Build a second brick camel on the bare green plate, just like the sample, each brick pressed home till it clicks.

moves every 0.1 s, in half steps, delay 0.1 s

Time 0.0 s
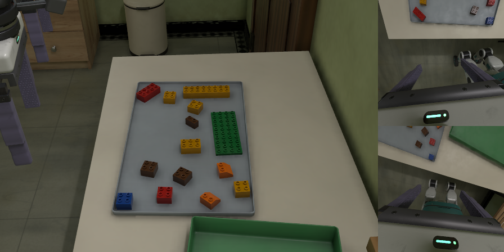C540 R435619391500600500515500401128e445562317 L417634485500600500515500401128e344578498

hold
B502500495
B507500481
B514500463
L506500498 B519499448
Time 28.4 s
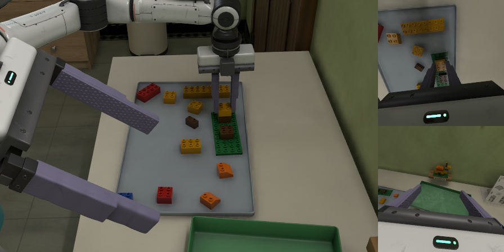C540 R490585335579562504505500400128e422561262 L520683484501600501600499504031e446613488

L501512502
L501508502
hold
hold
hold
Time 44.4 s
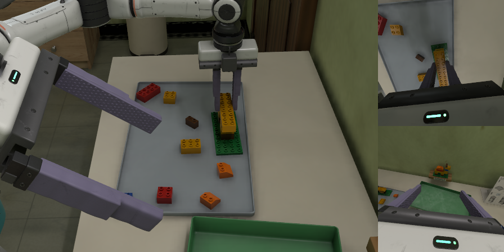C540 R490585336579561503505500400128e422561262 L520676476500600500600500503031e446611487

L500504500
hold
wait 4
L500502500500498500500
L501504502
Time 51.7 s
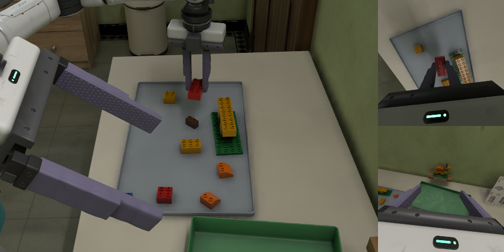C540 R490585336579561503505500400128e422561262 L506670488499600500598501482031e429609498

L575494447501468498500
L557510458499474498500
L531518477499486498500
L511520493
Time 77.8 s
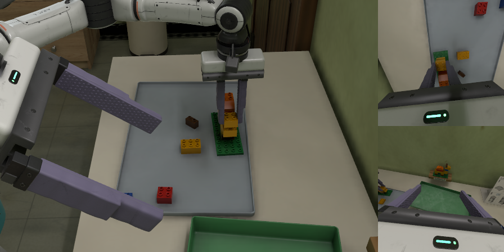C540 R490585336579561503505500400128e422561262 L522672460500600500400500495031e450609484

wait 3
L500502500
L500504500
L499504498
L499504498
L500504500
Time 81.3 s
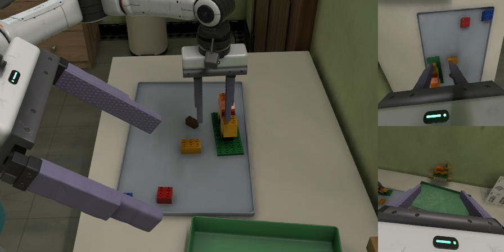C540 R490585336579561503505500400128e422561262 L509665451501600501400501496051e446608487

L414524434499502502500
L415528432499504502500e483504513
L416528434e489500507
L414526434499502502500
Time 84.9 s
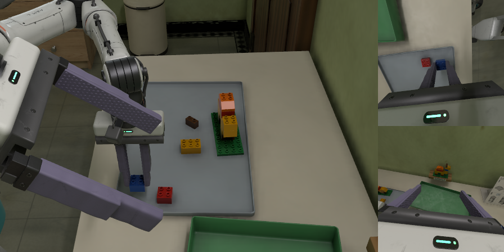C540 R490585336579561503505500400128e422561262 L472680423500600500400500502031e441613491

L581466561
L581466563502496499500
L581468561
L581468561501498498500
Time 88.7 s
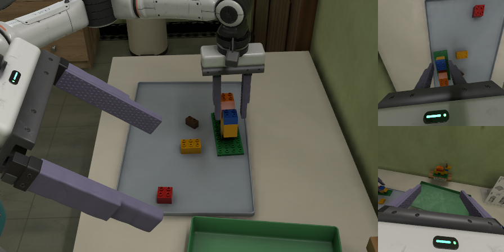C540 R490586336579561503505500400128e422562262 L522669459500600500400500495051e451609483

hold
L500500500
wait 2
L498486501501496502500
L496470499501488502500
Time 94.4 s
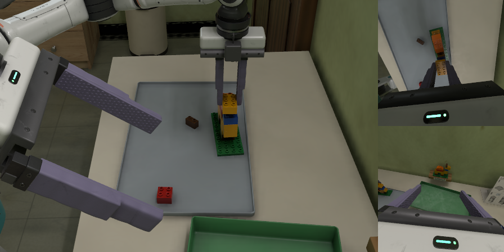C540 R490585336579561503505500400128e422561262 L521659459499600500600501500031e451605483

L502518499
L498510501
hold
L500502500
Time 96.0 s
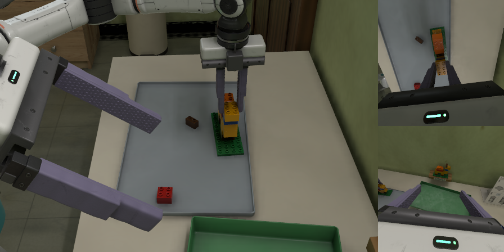C540 R490585336579561503505500400128e422561262 L521664459501600501600499506031e451607483

L500524500
L500530500
L500534500
hold
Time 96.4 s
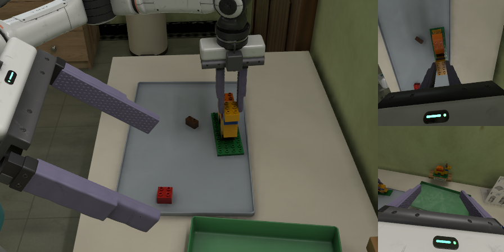C540 R490585335579561504505500400128e422561262 L521664459501600501600499506031e451607483

hold
L500522500
L500512500
L500508500
hold
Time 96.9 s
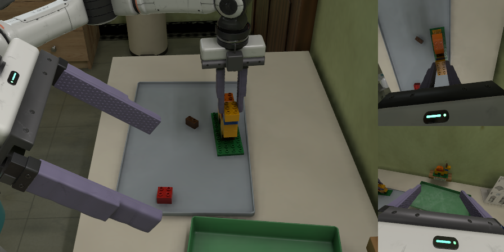C540 R490586336579561503505500400128e422561262 L522664459501600501600499506031e451607483

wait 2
L500502500
L500498500
L500494500
L502492499
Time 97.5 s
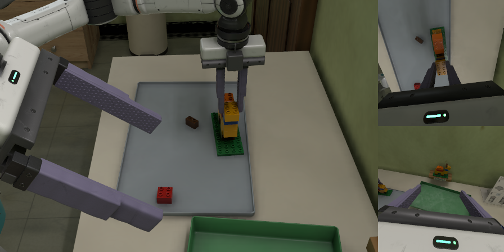C540 R490585336579561503505500400128e422561262 L521664459500600500600500506031e451607483

hold
hold
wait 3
L498502501
L499504502
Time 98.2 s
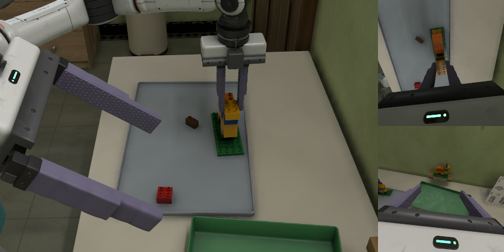C540 R490585336579561503505500400128e422561262 L522663459500600500600500506031e451607483

L501504502
L500504500
L500504500
L500506500
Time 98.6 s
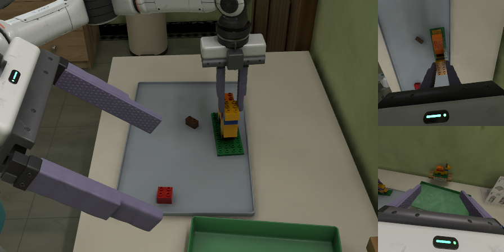C540 R490585336579561503505500400128e422561262 L522664460500600500600500506031e451607483

L500510500
L500516500
L500522500
L500526500
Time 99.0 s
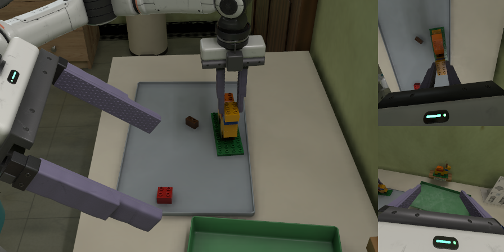C540 R490585336579561503505500400128e422561262 L522665460501600500600499506031e451608483

L500526500
hold
hold
L500516500
L498506501499500502520
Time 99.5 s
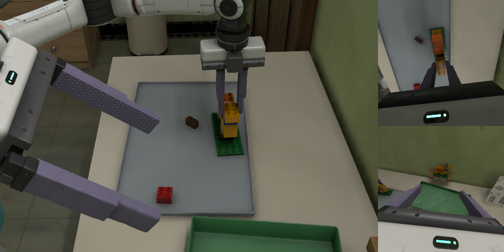C540 R490585335579561504505500400128e422561262 L522665460501600501600499506031e451608483

L500502500
hold
hold
L500500500
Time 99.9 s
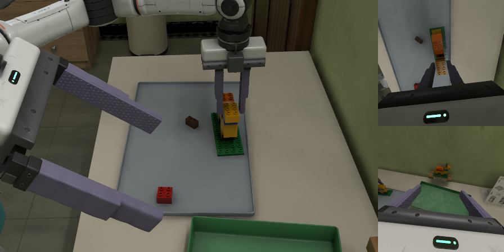C540 R490585336579561503505500400128e422561262 L522665460500600500600500506049e451608483

hold
hold
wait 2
L498486501
L495468505500506500500
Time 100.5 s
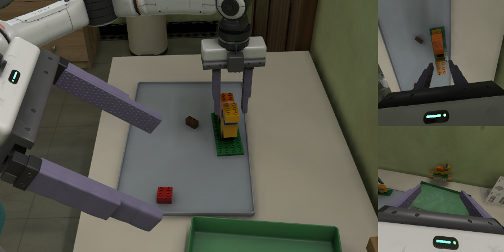C540 R490585336579561503505500400128e422561262 L522665460500600500600500506051e451608483

L479454520500524500500
L459452538500542500500e463478531
L444478553500558500500
L436512561500566500500
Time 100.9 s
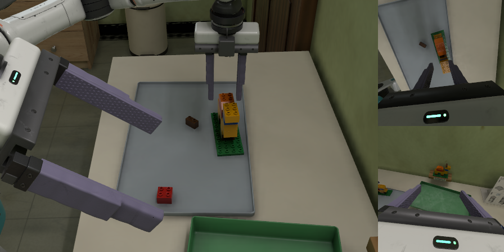C540 R490586336579561503505500400128e422561262 L517656464500600500599500488051e447605486

L436542561500566500500
L440562554501562502500
L455580539501548502500
L472592526500530500500
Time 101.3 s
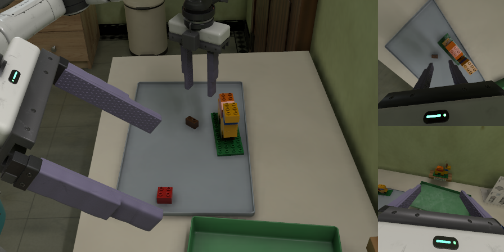C540 R490585336579561504505500400128e422561262 L503664477500600500582500443051e432608497

L487582514500514500500
L497562505
L500538500
L500520500500500500500
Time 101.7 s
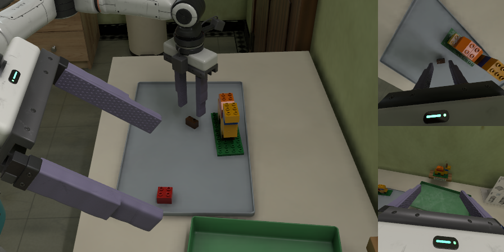C540 R490585336579561503505500400128e422561262 L500681481500600500573500432051e427611499

L500508500
L502504499
hold
hold
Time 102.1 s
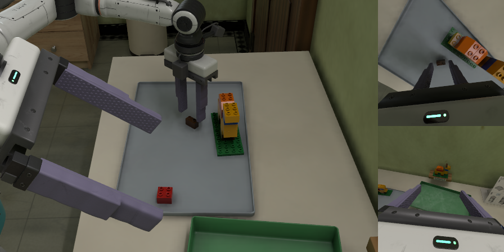C540 R490585336579561503505500400128e422561262 L500684481500600500573500432051e427611499

hold
L500510500
L500522500
L500530500
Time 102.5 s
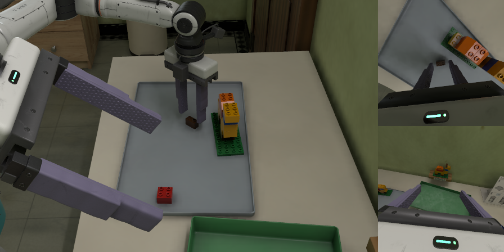C540 R490585336579561503505500400128e422561262 L500685481500600500573500432051e427612499

L500528500500500500471
L500518500
L500508500
hold
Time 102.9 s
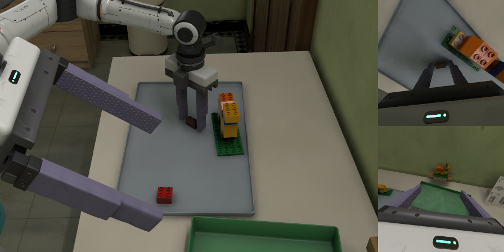C540 R490585336579561503505500400128e422561262 L500690481500600500573500432051e427613498

hold
hold
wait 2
L500484500
L500464500
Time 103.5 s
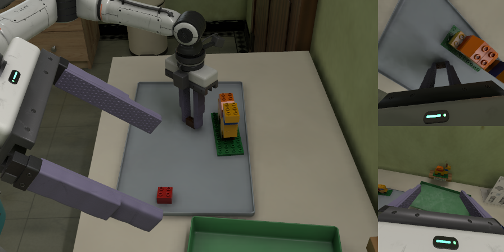C540 R490585336579561503505500400128e422561262 L500690481500600500573500432031e427613498

L503436497500496500500
L507410494500492500500
Re502500499 L513398488499486502500e519476493
L522398482499478502500
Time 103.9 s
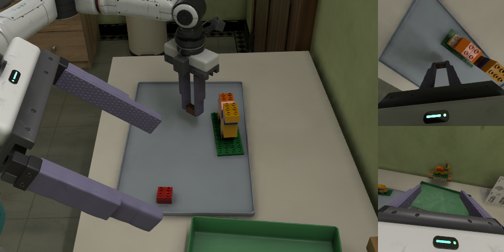C540 R490585336579561503505500400128e422561262 L501677480501600500575500434031e427611499

L537408469500462500500
L550424455502446499500
L562450446502436501500
L565474443500432500500
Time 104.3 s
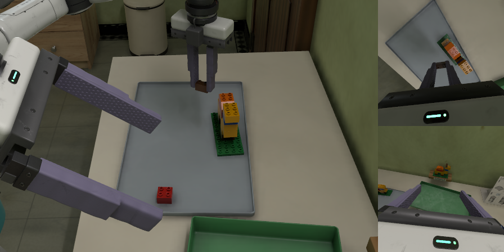C540 R490585336579561503505500400128e422561262 L508657473500600500591500458031e437606493

L559498449499438498500
L547512460499452498500
L525520479499472498500
L509522494e500500500
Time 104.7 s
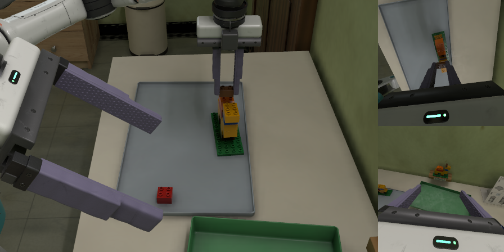C540 R490585336579561503504500400128e422561262 L520655462499600500600501502031e451604483

L500516500
hold
L500502500
hold
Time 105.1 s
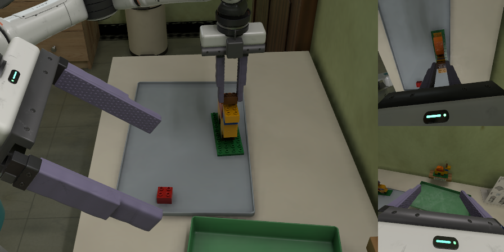C540 R490586336579561503505500400128e422561262 L521658461500600500600500506031e451605483

L500500500
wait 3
L500502500
hold
L500504500
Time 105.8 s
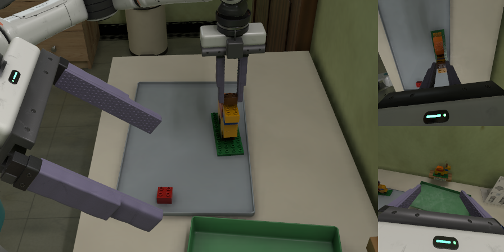C540 R490585336579561503505500400128e422561262 L521658461500600500600500506031e451605483

L500504500
L500506500
L500506500
L500510500
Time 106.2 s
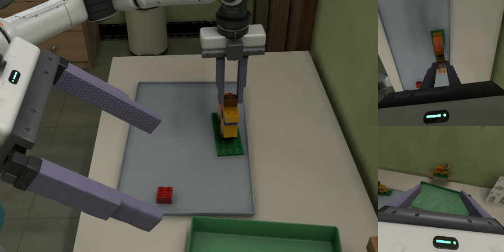C540 R490585336579561503505500400128e422561262 L521659461500600500600500506031e451605483

L500516500
L500524500
L500530500
L500534500
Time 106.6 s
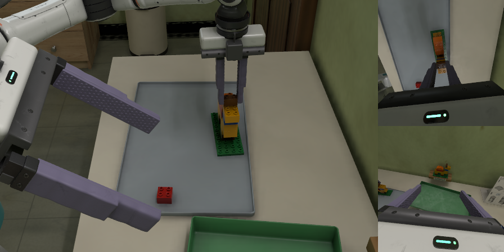C540 R490585335579561504505500400128e423561262 L521659461501600500600499506031e451605483

hold
hold
L501522502
L500510500
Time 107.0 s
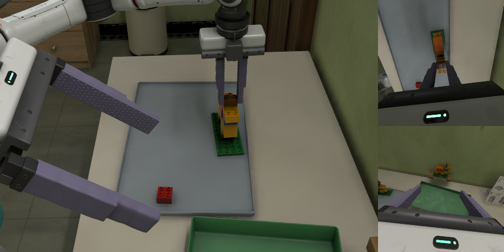C540 R490585335579561504505500400128e423561262 L521659461501600500600499506031e451605483

L500508500
hold
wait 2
L500502500
L500498500
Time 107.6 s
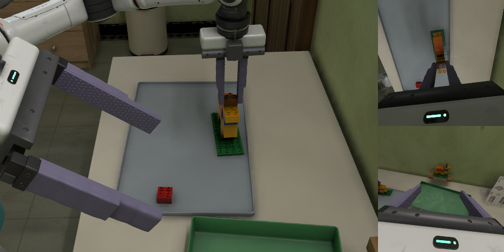C540 R490585336579561503505500400128e422561262 L522659461501600500600499506031e451605483

L500494500
L500494500
L500496500
hold
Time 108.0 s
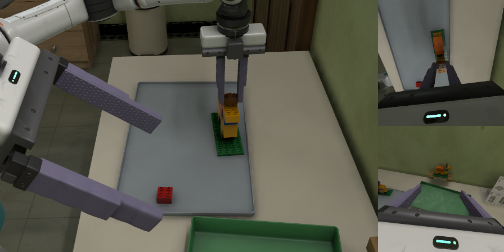C540 R490585336579561503505500400128e422561262 L521658461500600500600500506031e451605483

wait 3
L500502500
L501504502
hold
L500504500
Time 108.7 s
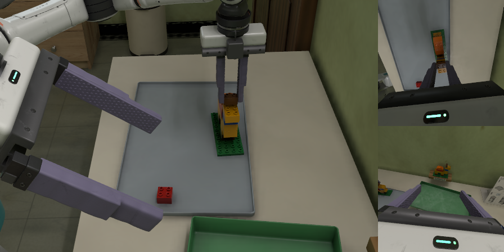C540 R490585336579561503505500400128e422561262 L522658461500600500600500506031e451605483

L500506500
L500508500
L498510501
L498514501
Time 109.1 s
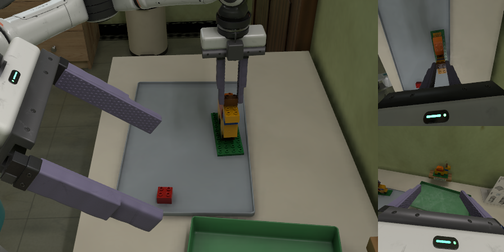C540 R490585336579561503505500400128e422561262 L522659461500600500600500506031e451605483

L500520500
L500522500
L500524500
L500526500
